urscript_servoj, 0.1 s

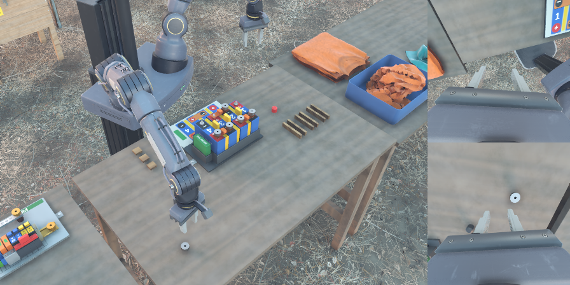R joints 25 54 -11 52 -10 64 -17, 562 -506 71, 0 0 -100, -17 -99 0, 40. L joints 36 8 26 111 -27 61 -37, 371 329 217, 0 0 -100, -63 -77 0, 58. Torso joints 585. Base. Camera 992 -1107 1213, -34 60 -72, 87 49 0
servoj([0.4350, 0.9462, -0.1852, 0.9103, -0.1672, 1.1132, -0.2976]) # right
rq_move(163) # right
servoj([0.6288, 0.1320, 0.4534, 1.9383, -0.4638, 1.0644, -0.6447]) # left
rq_move(121) # left
set_torso([0.585])
set_base([0.000, 0.000, 0.0000])

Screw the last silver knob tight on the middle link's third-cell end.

servoj([0.5230, 1.0567, -0.1245, 0.6866, -0.1975, 1.2069, -0.6060]) # right
rq_move(156) # right
servoj([0.6285, 0.1324, 0.4534, 1.9384, -0.4647, 1.0646, -0.6439]) # left
set_base([0.000, 0.000, 0.0004])
